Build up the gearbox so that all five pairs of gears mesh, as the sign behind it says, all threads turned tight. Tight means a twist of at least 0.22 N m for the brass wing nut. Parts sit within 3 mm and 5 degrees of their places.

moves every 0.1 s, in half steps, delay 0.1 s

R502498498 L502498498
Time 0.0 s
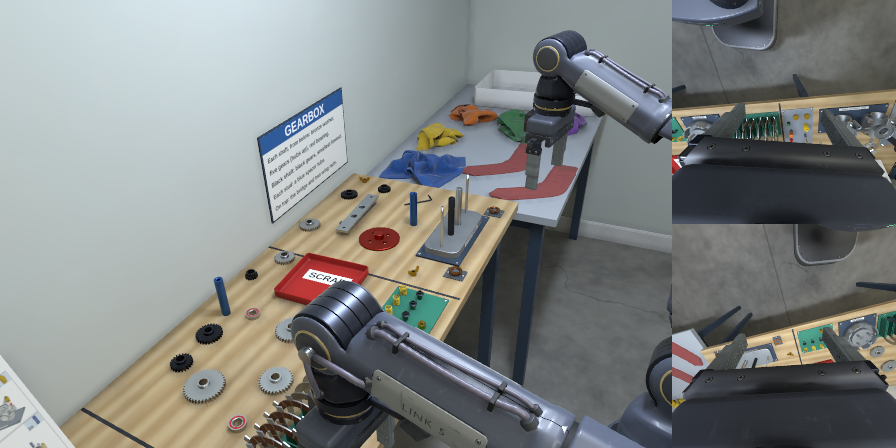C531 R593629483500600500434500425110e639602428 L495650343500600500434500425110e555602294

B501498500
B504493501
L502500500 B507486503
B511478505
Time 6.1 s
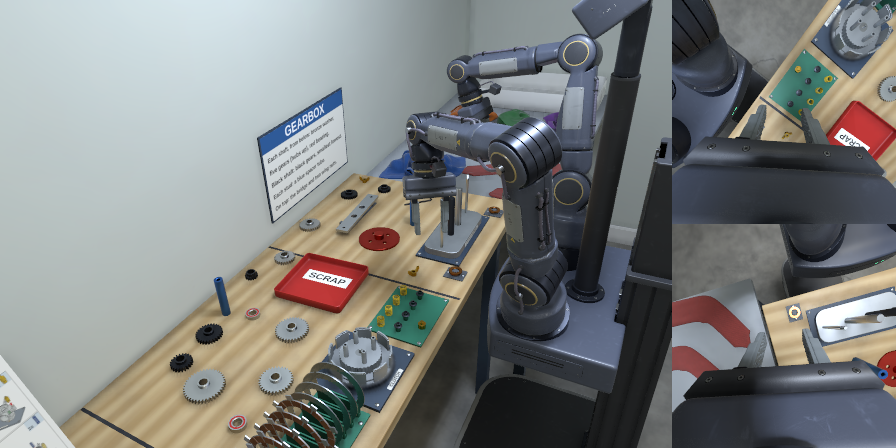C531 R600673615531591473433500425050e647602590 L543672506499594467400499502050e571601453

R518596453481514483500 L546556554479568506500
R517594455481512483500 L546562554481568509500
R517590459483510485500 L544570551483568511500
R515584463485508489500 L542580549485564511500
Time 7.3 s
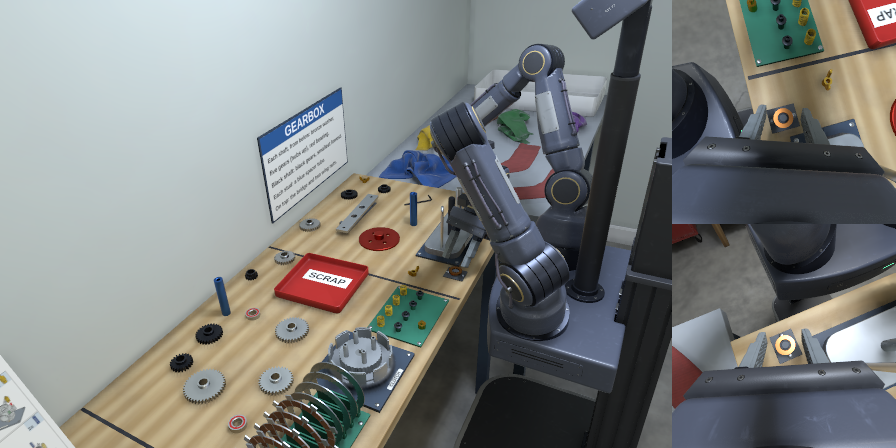C531 R606709600542576450424500435050e629608602 L560709527457583464436500577050e554608499

hold
hold
R500498496 L500498496
hold
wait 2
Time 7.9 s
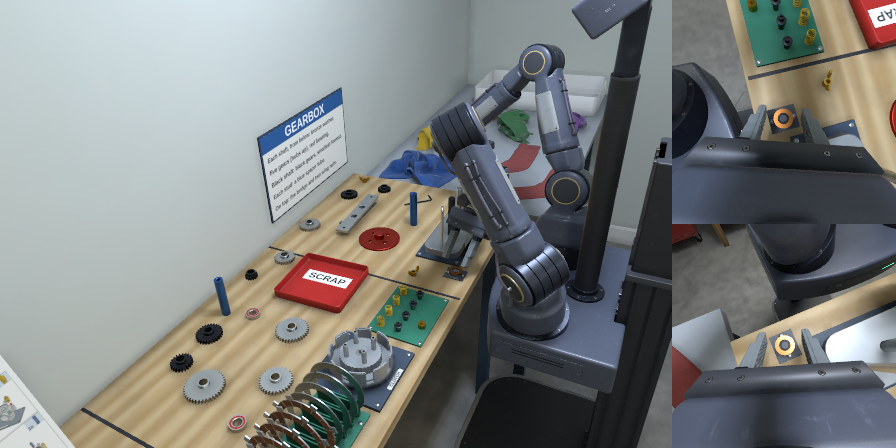C531 R606708600542576450424500435050e629608602 L560709527457583464436500576050e554608498

R500518500 L502520500
R500538500500502500500 L502538500
R502540500 L500540500
R502526498 L500526500
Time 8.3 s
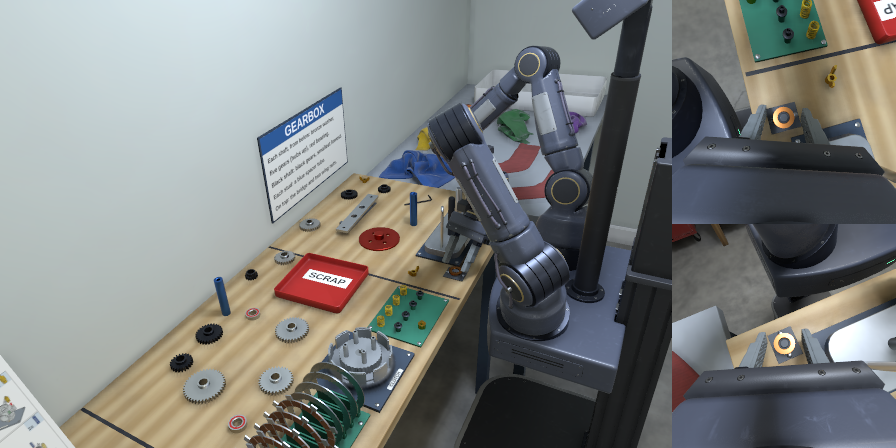C531 R606713600542575449423500436050e627609603 L560714527457583464435500576050e553610501

R500512498 L502512498
R500504498
hold
L500500498
L500500498500500500460
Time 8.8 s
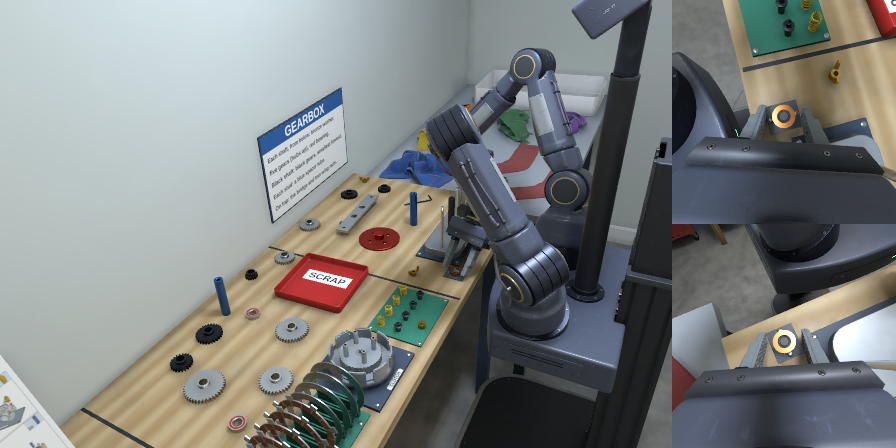C531 R606716600542575449423500436050e625611605 L560716527457583464436500576050e553611504

L500500498500500500460
L500498498500500500460
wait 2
L502500498500500500464
L502496498
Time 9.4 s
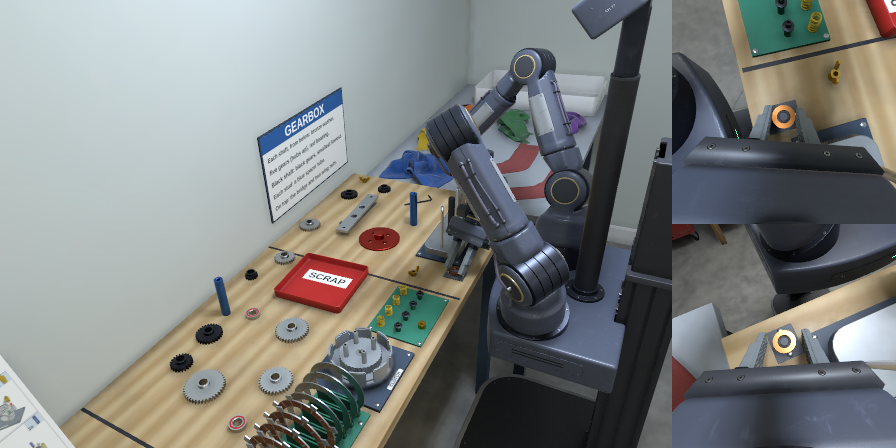C531 R606716600542575449423500436050e625611605 L560716527457583464436500576033e553612504

L502474498
L502448498500502500500
L506430500500512500500
L514426503500524500500
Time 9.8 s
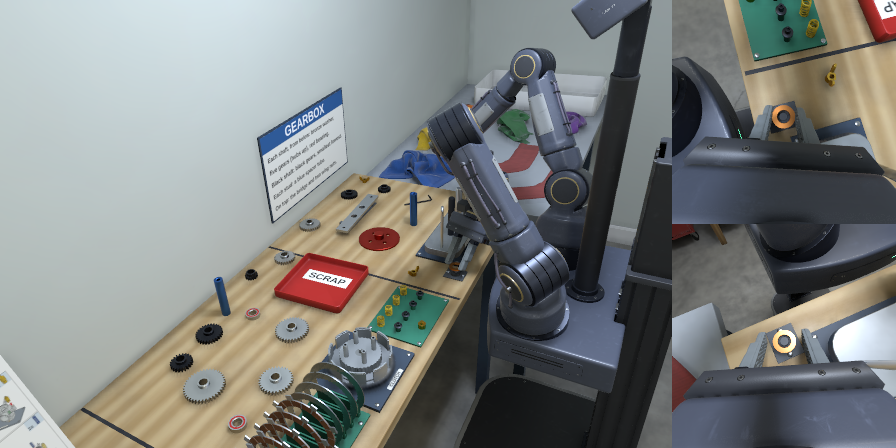C531 R606716600542575449423500436050e625611605 L560711527457583464436500577033e554609500

L520430505500534500500
L523438510500538500500
L521448516500538502500
L516456525500538502500e506494478
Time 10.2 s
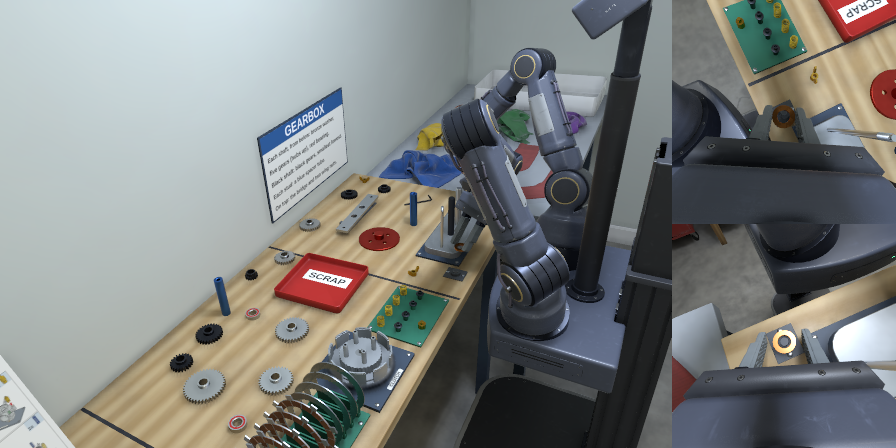C531 R606716600542575449423500436050e625611605 L564696529450583476456500590033e560603488

L511462535500540500500
L507466541500540500500
L503472542500538500500
L501474544500538500500
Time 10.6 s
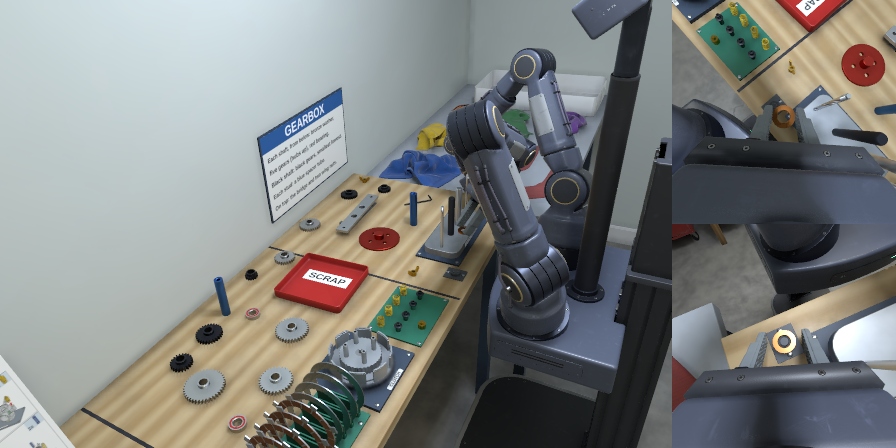C531 R606716600542575449423500436050e625611605 L566689536445583489480500598033e560603486

L499476546500538500500
L498478548502540500500
L496478548502540500500
L496478550502540500500
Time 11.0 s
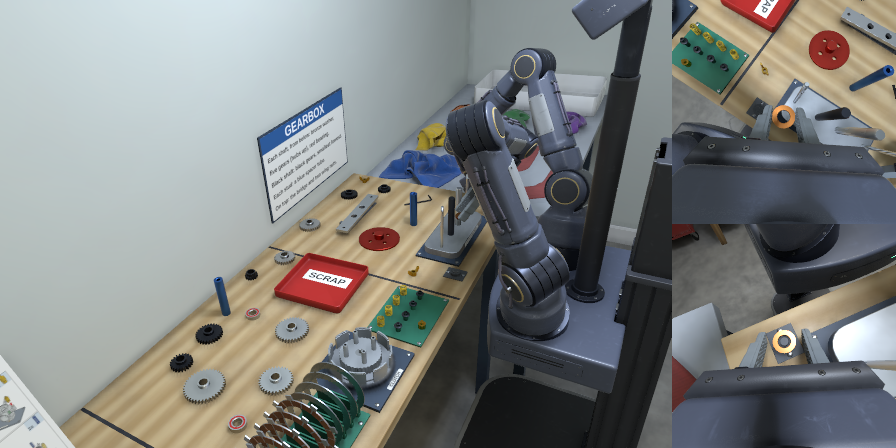C531 R606716600542575449423500436050e625611605 L566684545444583503507501600032e559603484

L496480552500538500500
L496482556500538500500
L496484558500536500500
L496488556502534500500
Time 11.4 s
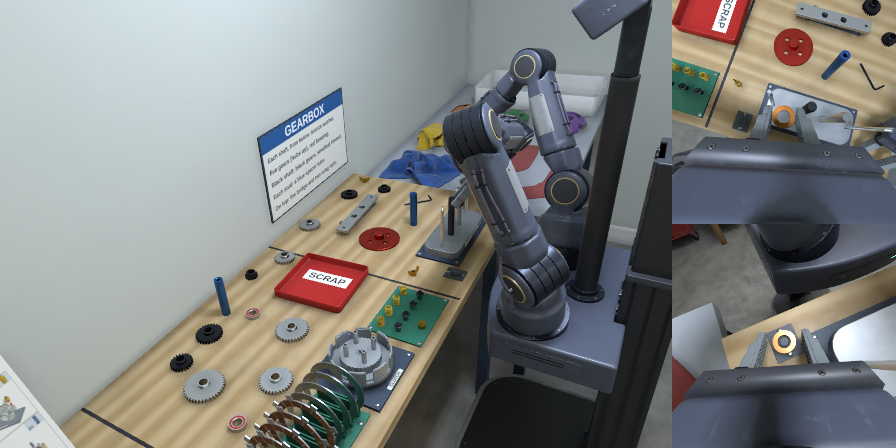C531 R606716600542575449423500436050e625611605 L565680557447583519534500594033e557604484

L497500546502524500500
L498512532500512500500
L499512516500504500500
hold
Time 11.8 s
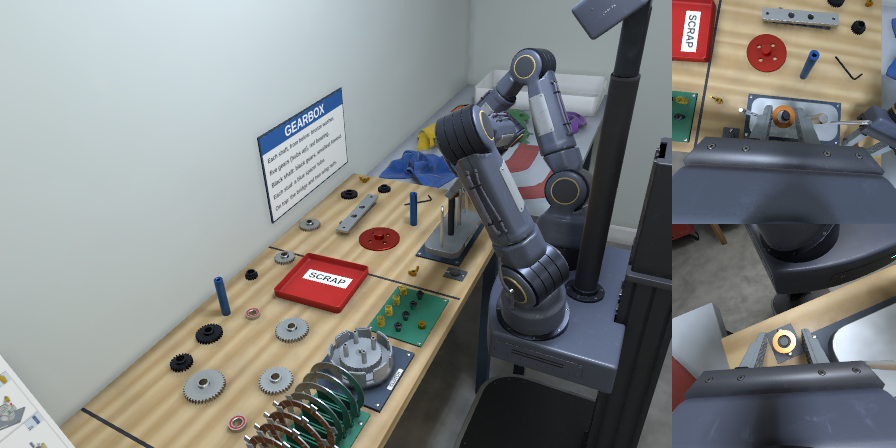C531 R606716600542575449423500436050e625611605 L564680566451583527549500587032e554606487

hold
hold
L502500498
hold
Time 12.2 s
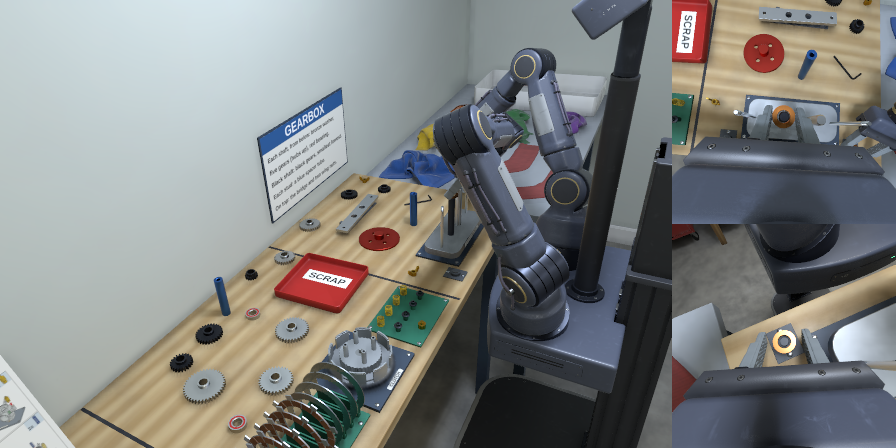C531 R606716600542575449423500436050e625611605 L564681567452583528550500587032e554606488

hold
L502502500
L502506500
L502512500
L500520498
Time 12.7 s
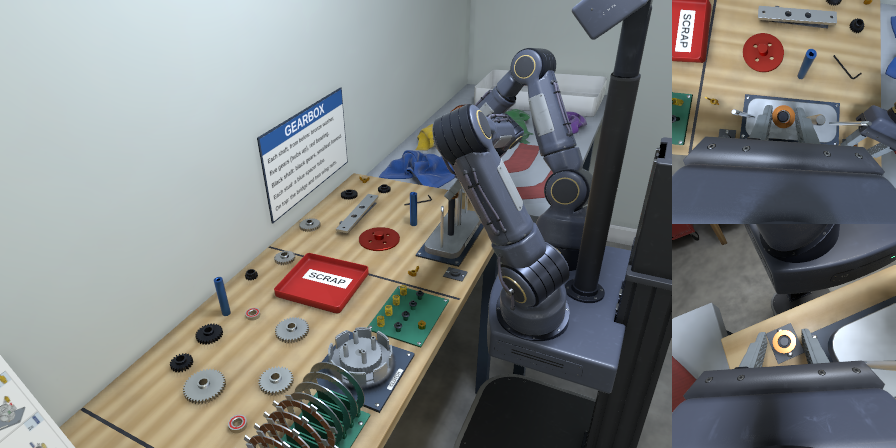C531 R606716600542575449423500436050e625611605 L564682568452583528550500587032e554606489

L500530498
L502544498
L502560498
L502574498e485520545
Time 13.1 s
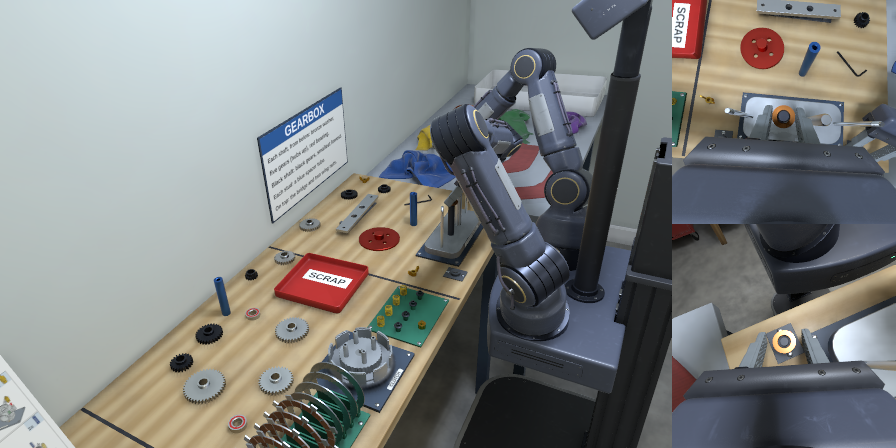C531 R606716600542575449423500436050e625611605 L564688568452583528550500587033e553607492

L502582498e484526553
L502578498e486526553
L502566498
L502548498
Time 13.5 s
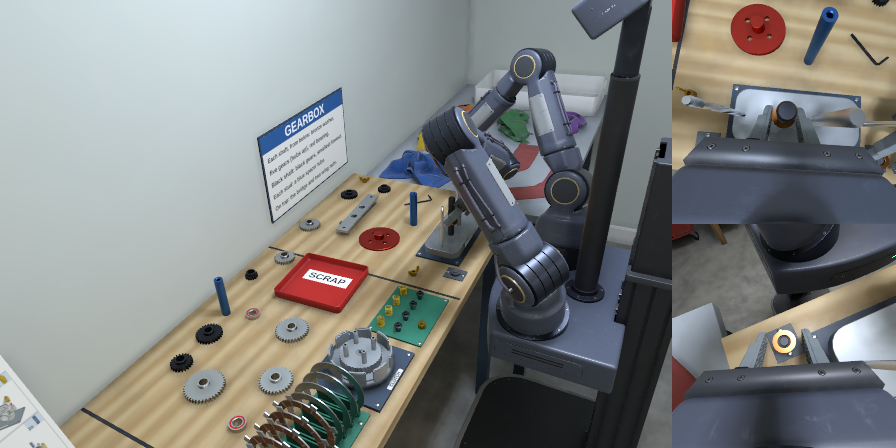C531 R606716600542575449423500436050e625611605 L564704568451583528550500587033e551612502

L502530498
L502514498
hold
hold
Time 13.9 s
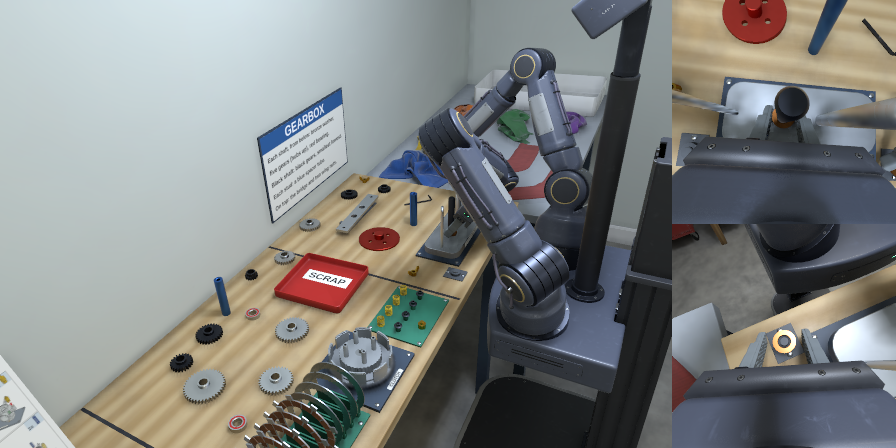C531 R606716600542575449423500436050e625611605 L564712568451583528550500587033e550615507

hold
R500498498500500500460 L502498498500500500510
R500498498500500500460 L502498498500500500509
R500500498500500500460
hold
R502498498500500500466
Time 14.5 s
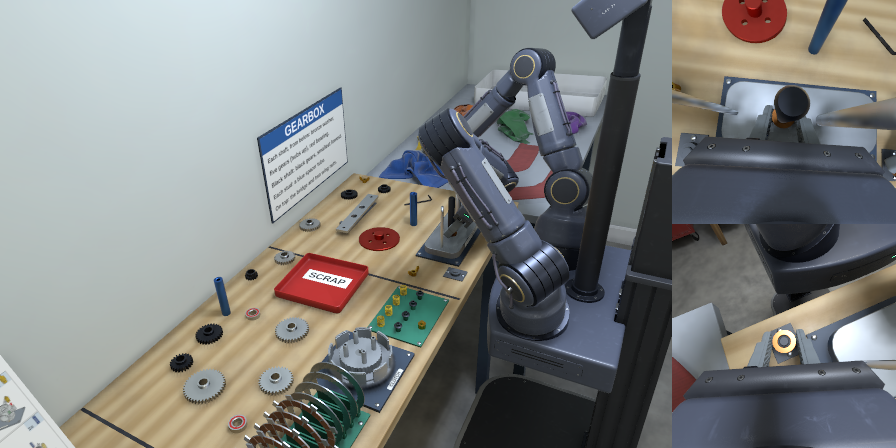C531 R606716600542575449423500436033e624611605 L564712568451583528550500587039e550615507

hold
L498484498
L498458498
R500484496 L500426496
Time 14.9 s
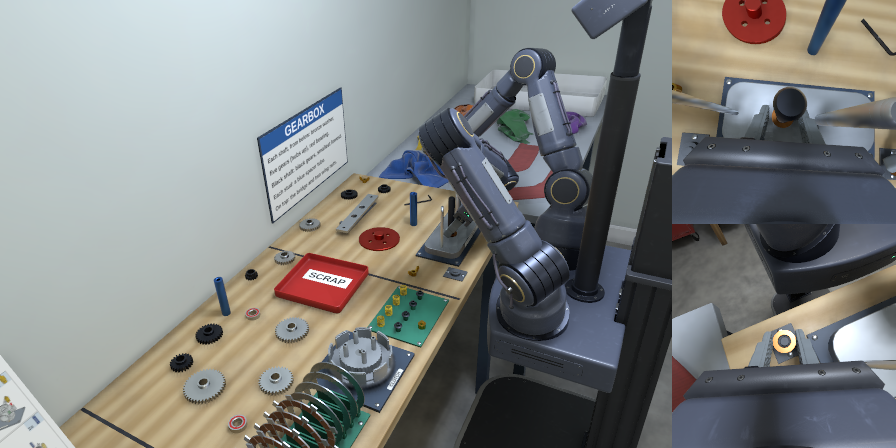C531 R606716600542575449423500436033e625611605 L564708568452583528550500587042e550613505

R500460496 L502402496
R500428496 L502386498
R500404496 L500386498500498500500e513476439
R501392492500496498500 L491390491502494502500e512482443
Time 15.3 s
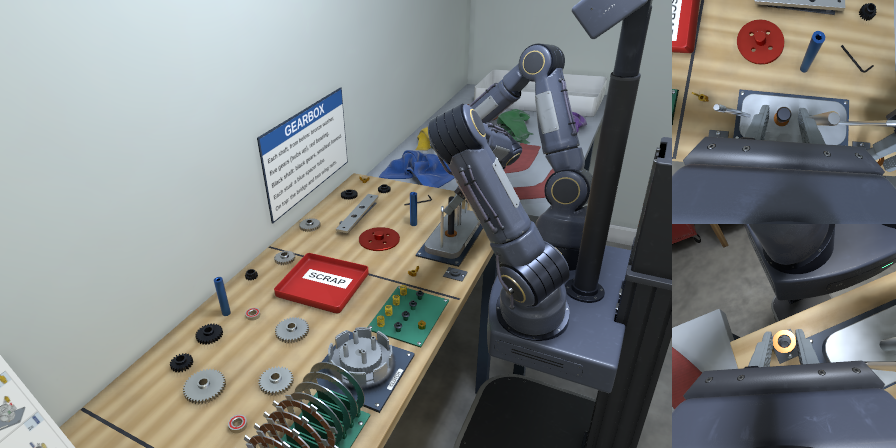C531 R606706600542576449423499436033e629608602 L564690568452583528550500587042e553608494

R501386484500490498500 L476396478502490502500
R501396464500480498500 L455424458502486504500
R499412440500472500500 L430464441502486504500
R484438423500468500500 L415498429502486504500
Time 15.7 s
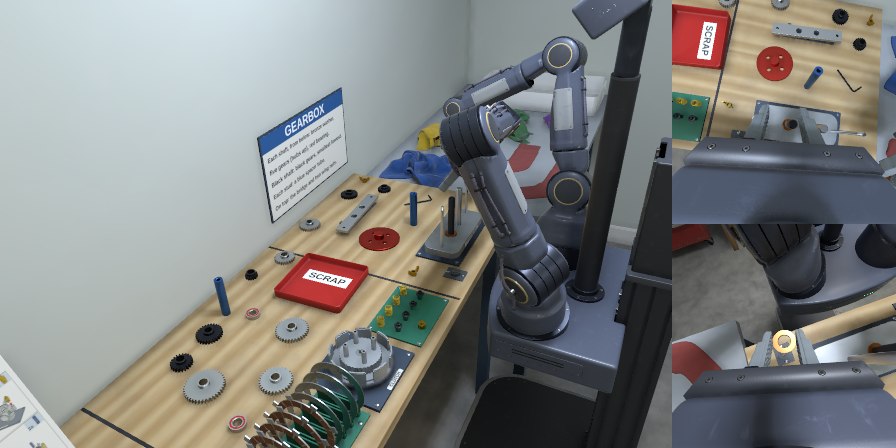C531 R606685595546576454430500429033e640603594 L558672562448582525543500590042e556604481

R460462421498466500500 L409514425502484502500
R431480435498466498500 L409518425502484504500
R407488457500466498500 L409520425502482504500
R398492476500468500500 L409518425500482504500
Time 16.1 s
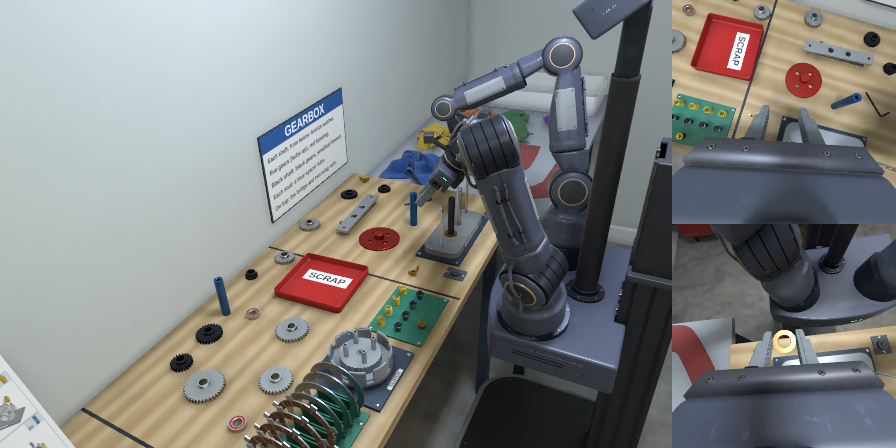C531 R596677581557575466448500414033e637602591 L539675548444580520534500594042e560602464

R399498486500472502500 L410518423500482504500
R418510492500478502500 L413518425502482504500
R446522494 L413518425502482506500
R472522498500496500500 L411518425502482506500
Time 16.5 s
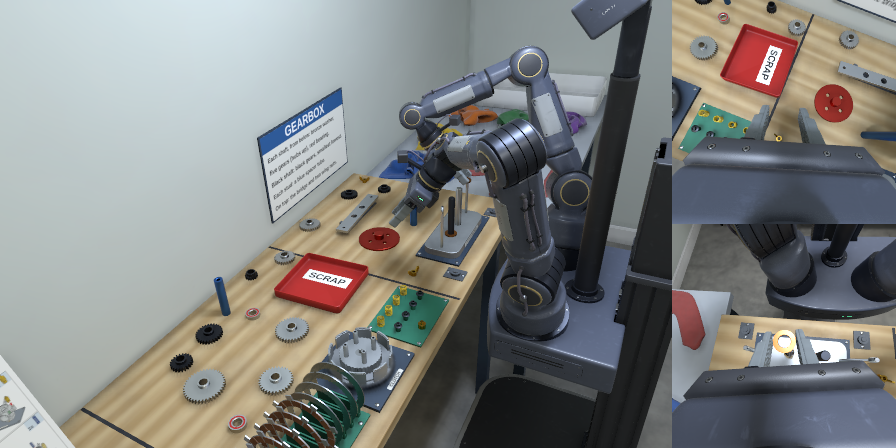C531 R577678579562575477465500406033e616607592 L521679532440579513521500598042e568602454

L413518425500482506500
R500504500 L413518425500480504500
R502500500500500502500 L413516427500480504500
L411516427502480506500
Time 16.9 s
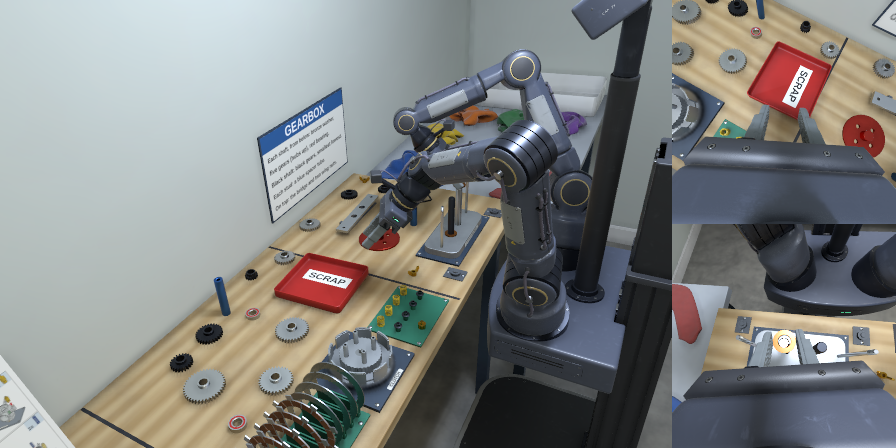C531 R574681578562575478466500406033e612609592 L502683517436577505508500600042e570602451

L413518427500480506500
L411518425500480506500
L413518427500482506500
L413518429500482506500
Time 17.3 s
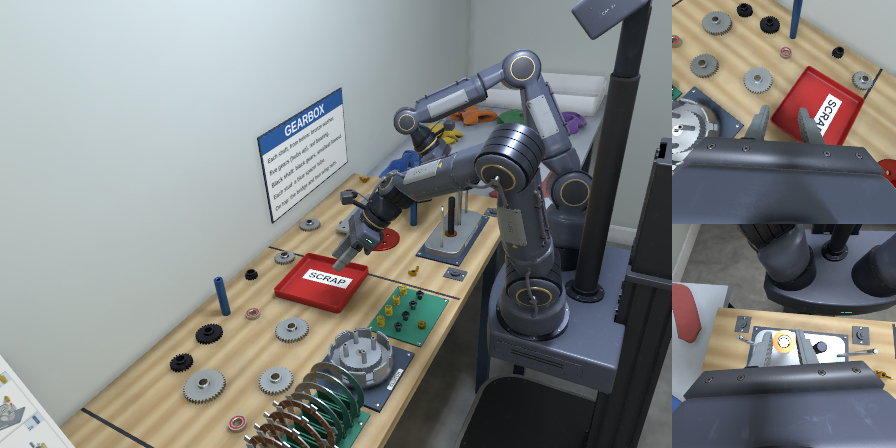C531 R574680578561576478466500406033e612608592 L482687500433574495493500600042e565603452

L411518427500480506500
L413516427500480504500e450520498
L415516427500482504500
L413518425500482506500
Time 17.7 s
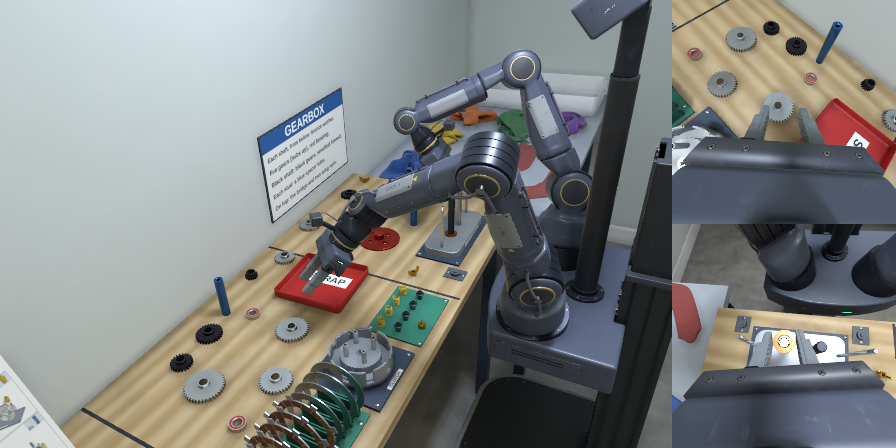C531 R574680578561576478466500406033e612608592 L466691487433573487481500598042e558606452

L413516429500482506500
L411516427498482506500
L413516429498484504500
L415516429498484504500
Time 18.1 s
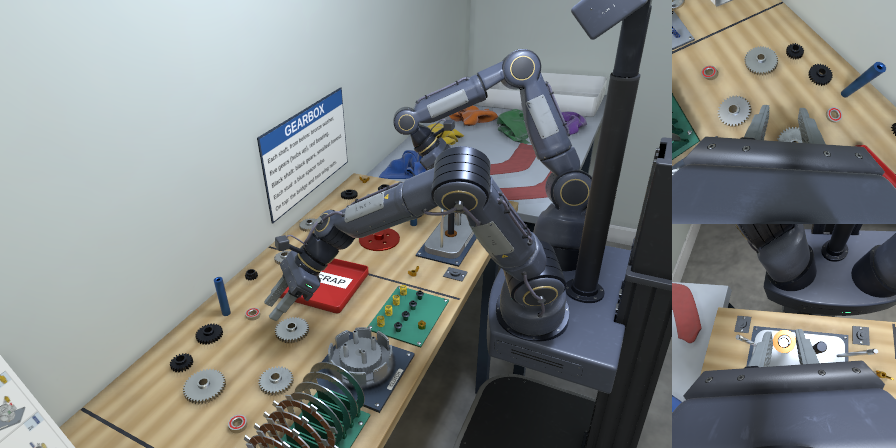C531 R574680578561576478466500406033e612608592 L447695472433571478469500595042e547612452

L415516429500484506500
L413516429500484506500
L413516431498486504500e438560493
L417518434498486504500
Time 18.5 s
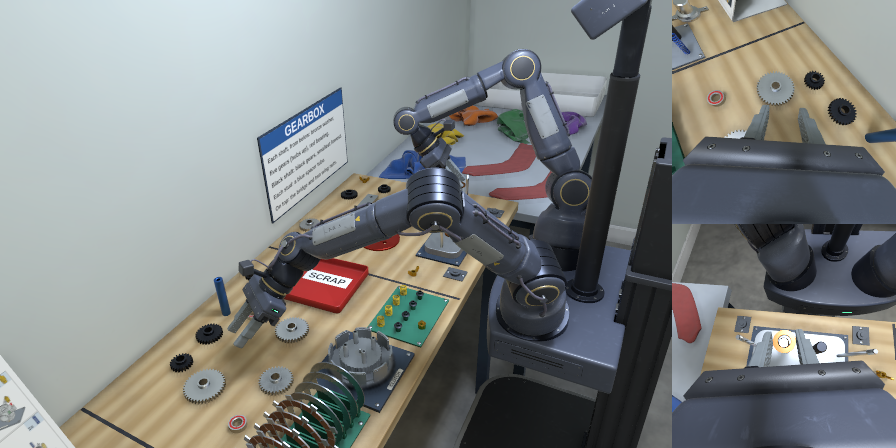C531 R574680578561576478466500406033e612608592 L429699457434569470458500591042e535620452

L421522436500488504500
L438528451500490504500
L458532469
L481526489500496502500
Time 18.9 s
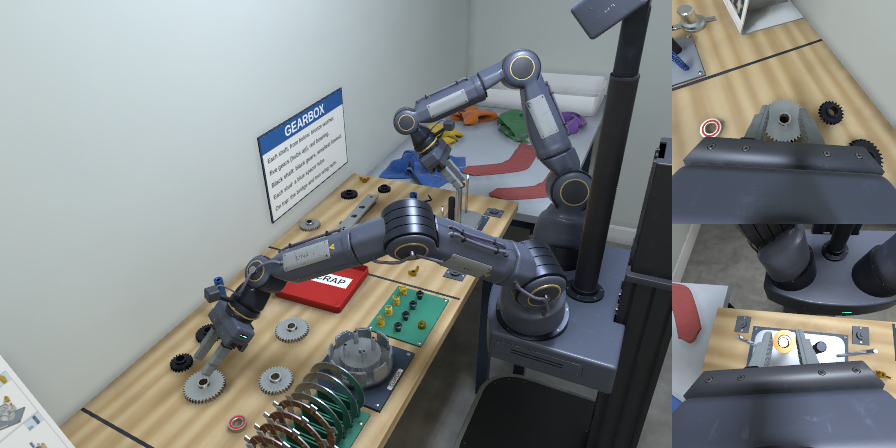C531 R574680578562576478466500406033e612608592 L414706444436567464451500587042e523636451

hold
L502500502
hold
hold
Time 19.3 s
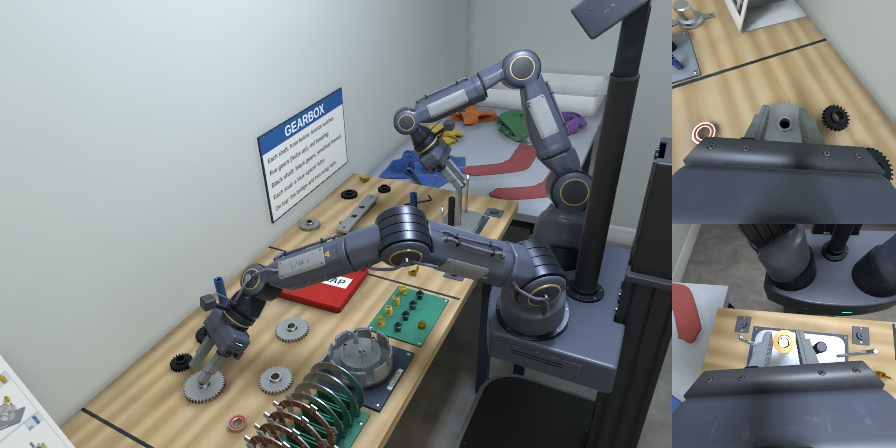C531 R574680578562576478466500406033e612608592 L413708443436567463450500586042e522637452

hold
hold
R504500502 L504496504
R506500502
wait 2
